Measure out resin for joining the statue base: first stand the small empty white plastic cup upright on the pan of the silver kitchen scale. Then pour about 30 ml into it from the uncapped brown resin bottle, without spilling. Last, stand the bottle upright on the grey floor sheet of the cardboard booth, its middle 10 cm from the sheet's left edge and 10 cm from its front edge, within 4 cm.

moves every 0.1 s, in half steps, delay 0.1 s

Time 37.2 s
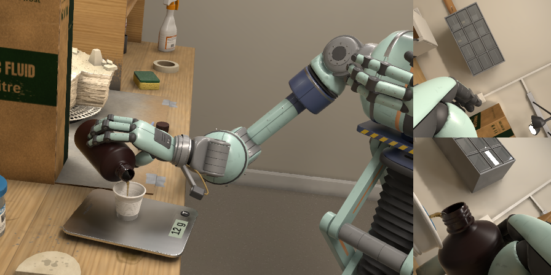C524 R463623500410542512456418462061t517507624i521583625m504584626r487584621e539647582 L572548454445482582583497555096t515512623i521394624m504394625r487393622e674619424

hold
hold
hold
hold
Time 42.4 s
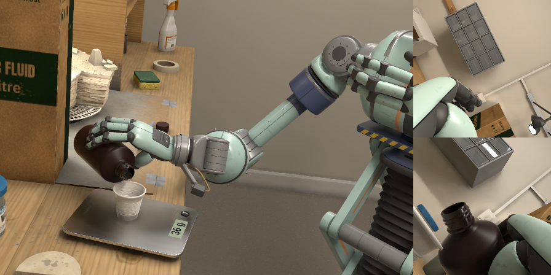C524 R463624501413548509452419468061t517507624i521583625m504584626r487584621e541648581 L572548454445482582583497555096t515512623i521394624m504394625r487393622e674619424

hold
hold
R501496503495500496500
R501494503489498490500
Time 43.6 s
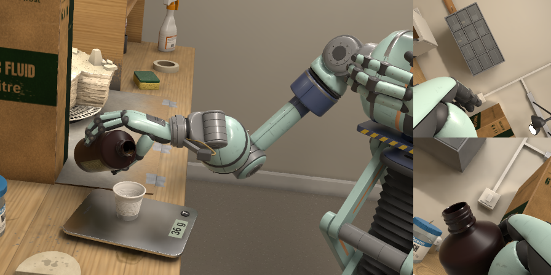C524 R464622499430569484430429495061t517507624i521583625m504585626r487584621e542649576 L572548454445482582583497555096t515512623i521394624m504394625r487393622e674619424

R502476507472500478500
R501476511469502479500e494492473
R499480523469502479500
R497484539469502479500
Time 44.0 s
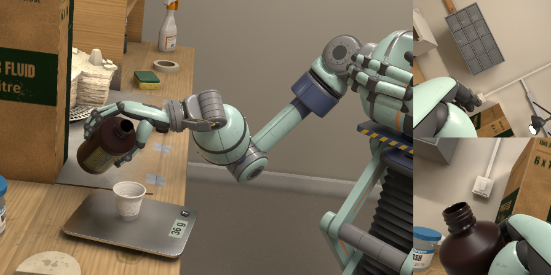C524 R464619500442574468420441510061t517507624i521583625m504585626r487584621e543649572 L572548454445482582583497555096t515512623i521394624m504394625r487393622e674619424

R497486558469504479500
R499488571469506479500
R498492573468506481500
R498496569468506481500
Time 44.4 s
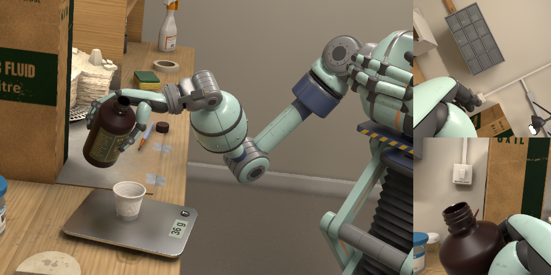C524 R464616511452573452412459524061t517507624i521583625m504585626r487584621e545651575 L572548454445482582583497555096t515512623i521394624m504394625r487393622e674619424

R498500563470506482500
R497500558471508480500
R497506558469508479500
R498512556468506481500e513508504
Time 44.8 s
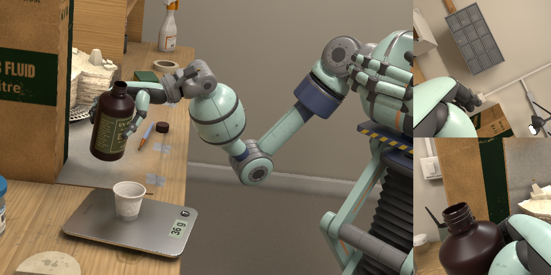C524 R463617523460567438409479536061t517507624i521583625m504585626r487584621e548654578 L572548454445482582583497555096t515512623i521394624m504394625r487393622e674619424

R497520554474504483500
R497528547479504487500
R500536532488504492500
R502542513
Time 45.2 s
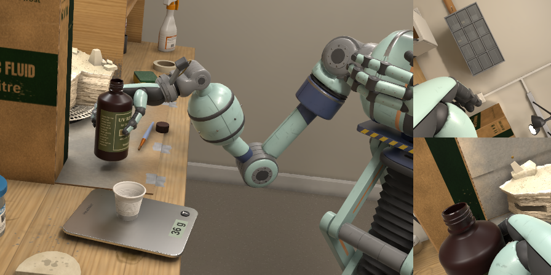C524 R462622533465559427409496541061t516507624i521583625m504585626r487584621e553656581 L572548454445482582583497555096t515512623i521394624m504394625r487393622e674619424

R503534503
R501522503
R501510503
hold
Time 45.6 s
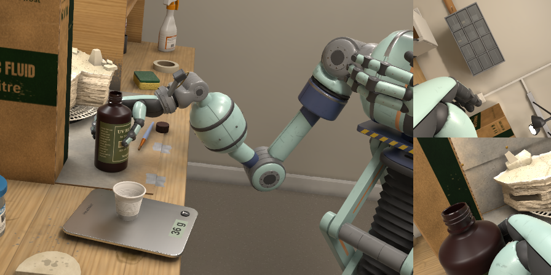C524 R462628534465559427409497541061t517507624i521583625m504585626r487584621e558659582 L572548454445482582583497555096t515512623i521394624m504394625r487393622e674619424

hold
hold
hold
hold
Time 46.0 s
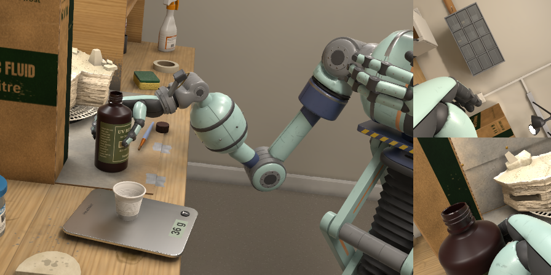C524 R462628534465559428409496541061t517507624i521583625m504585626r487584621e558659582 L572548454445482582583497555096t515512623i521394624m504394625r487393622e674619424

hold
hold
hold
hold
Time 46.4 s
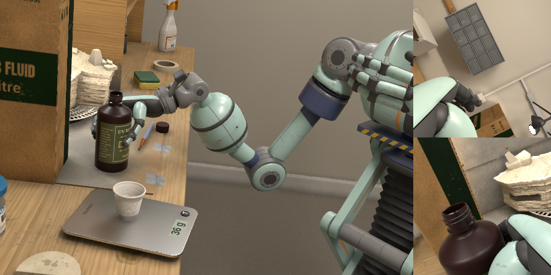C524 R462628534465559428409496541061t517507624i521583625m504585626r487584621e558659582 L572548454445482582583497555096t515512623i521394624m504394625r487393622e674619424

hold
hold
hold
hold
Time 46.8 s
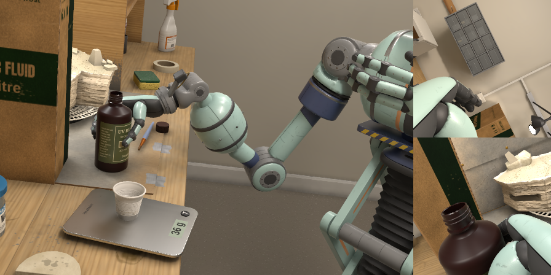C524 R462628534465559428409496541061t517507624i521583625m504585626r487584621e558659582 L572548454445482582583497555096t515512623i521394624m504394625r487393622e674619424

hold
hold
hold
hold
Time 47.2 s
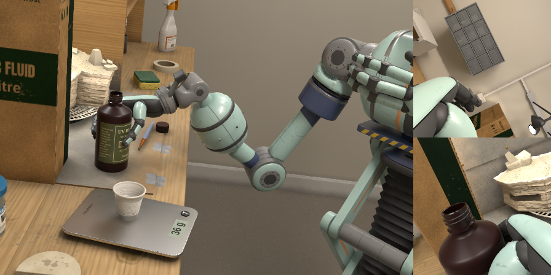C524 R462628534465559428409496541061t517507624i521583625m504585626r487584621e558659582 L572548454445482582583497555096t515512623i521394624m504394625r487393622e674619424

hold
R501502503498500499500t501529496i500482498m500489498r500496500
Rt500510500i500494500m500496500r500499500
Rt500499500i500501500m500501500r500501500
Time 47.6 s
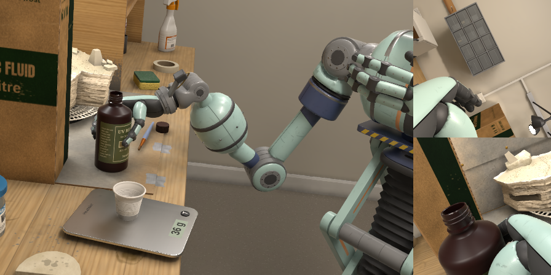C524 R462628534465559427409497541062t517507624i521583625m504585626r487584621e558659582 L572548454445482582583497555096t515512623i521394624m504394625r487393622e674619424

hold
Ri500501500m500501500r500501500
Rt499501500i500501500m500501500r500502500
Rt499499500i500503500m500503500r500503500
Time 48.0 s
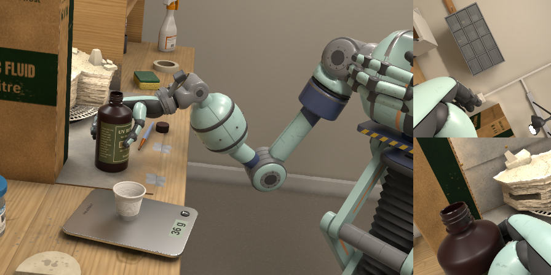C524 R462629534465559427409497541066t517504624i521584625m504586626r487586621e558660582 L572548454445482582583497555096t515512623i521394624m504394625r487393622e674619424

Rt499495500i500507500m500506500r500506500
Rt498492500i500509500m500509500r500509500
Rt499492500i500511500m500510499r500511500
Rt499495500r500507500
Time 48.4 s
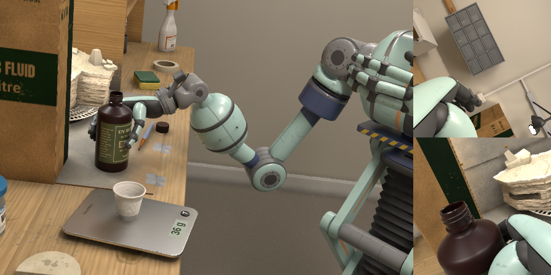C524 R462629534465559427409497541080t516498624i521593625m504594626r487594621e558660582 L572548454445482582583497555096t515512623i521394624m504394625r487393622e674619424

Rm500503500
R503496503
R508488513t500497500i500504500m500503500r500504500
R514476528t500494499i500507499m500507500r500507500
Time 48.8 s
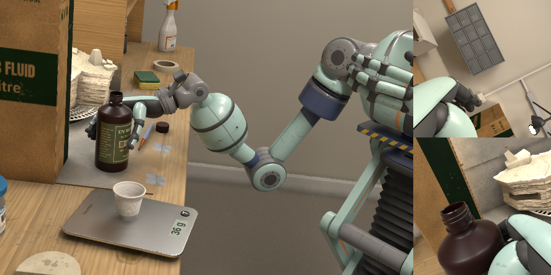C524 R462628534465559427409497541089t515495624i521599625m504599626r487599621e558660582 L572548454445482582583497555096t515512623i521394624m504394625r487393622e674619424

R519466542t500494499m500507500
R524458553t500496499i500503499r500504500
R528450560
R528444560
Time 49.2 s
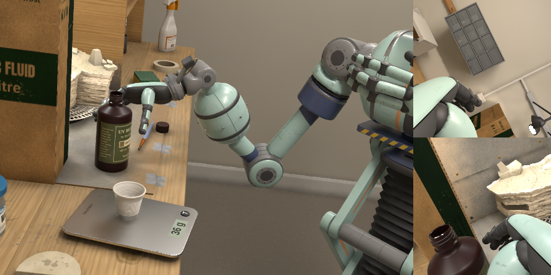C524 R466621543465559427409497541096t515488623i521606624m504606626r487606621e557659586 L572548454445482582583497555096t515512623i521394624m504394625r487393622e674619424

R527444558
R524450553
R520460541
R514472528
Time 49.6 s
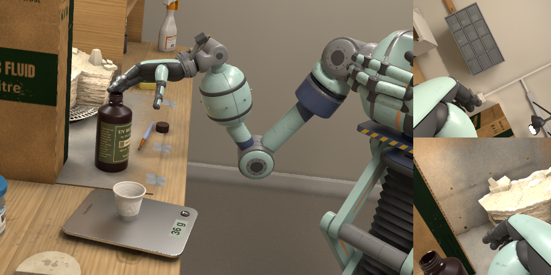C524 R472610554465559427409497542096t515488623i521606624m504606626r487607621e552656591 L572548454445482582583497555096t515512623i521394624m504394625r487393622e674619424

R508484515
R504494508
hold
R501498503
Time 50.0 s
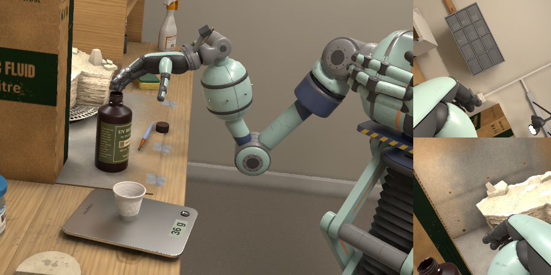C524 R473608556465559427409497541096t515488623i521606624m504606626r487607621e550654593 L572548454445482582583497555096t515512623i521394624m504394625r487393622e674619424

hold
hold
hold
hold
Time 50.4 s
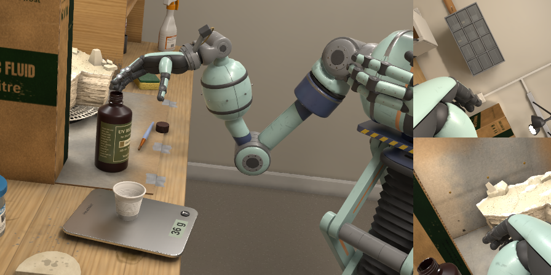C524 R473608556465559427409497541096t515488623i521606624m504606626r487607621e550654593 L572548454445482582583497555096t515512623i521394624m504394625r487393622e674619424

hold
hold
hold
hold
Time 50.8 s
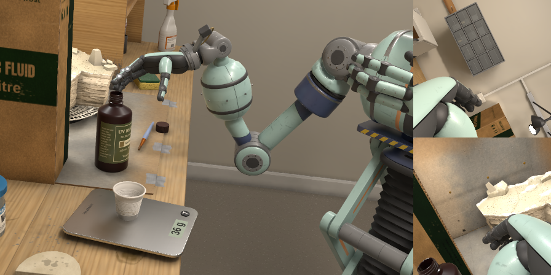C524 R473608556465559427409497541096t515488623i521606624m504606626r487607621e550654593 L572548454445482582583497555096t515512623i521394624m504394625r487393622e674619424

hold
hold
hold
hold
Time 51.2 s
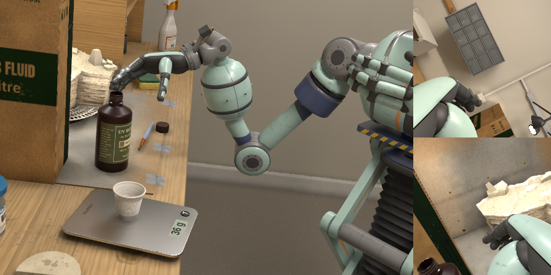C524 R473608556465559427409497541096t515488623i521606624m504606626r487607621e550654593 L572548454445482582583497555096t515512623i521394624m504394625r487393622e674619424

done
